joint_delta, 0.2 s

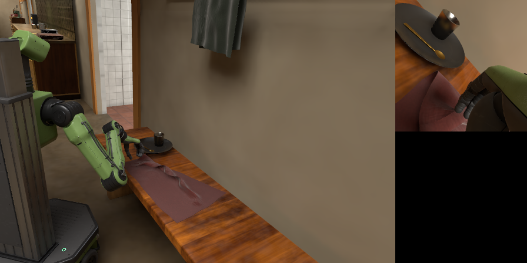R joints -6 35 142 -107 43, 380 -328 76, -1 -18 -98, 84 -54 9, 30, tips 15 24 124, 21 69 125, 4 69 125, -13 70 121. Torso joints 303. Camera -913 -887 796, 92 15 -37, 19 -98 7

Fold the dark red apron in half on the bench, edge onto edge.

R561459493428338501t500500500i500499500m500501500r500500500
